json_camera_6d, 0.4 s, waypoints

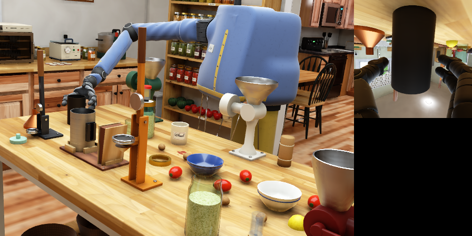R -499 -69 2068, -5 49 -87, 100 8 -2, 108, tips 0 -66 177, 15 64 178, -15 64 178. Base. Camera 591, 8 -96 -25
{"arm": {"position": [-0.499, -0.069, 2.068], "rotation": [-0.060, 0.869, 0.491, 0.997, 0.079, -0.019], "gripper": 0.108, "thumb": [0.000, -0.066, 0.177], "index": [0.015, 0.064, 0.178], "middle": [-0.015, 0.064, 0.178]}, "base": [0.000, 0.000, 0.000]}

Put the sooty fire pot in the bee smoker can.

{"arm": {"position": [-0.494, -0.108, 2.125], "rotation": [-0.055, 0.829, 0.556, 0.997, 0.079, -0.019], "gripper": 0.108, "thumb": [0.000, -0.067, 0.177], "index": [0.015, 0.065, 0.178], "middle": [-0.015, 0.065, 0.178]}, "base": [0.000, 0.000, 0.001]}
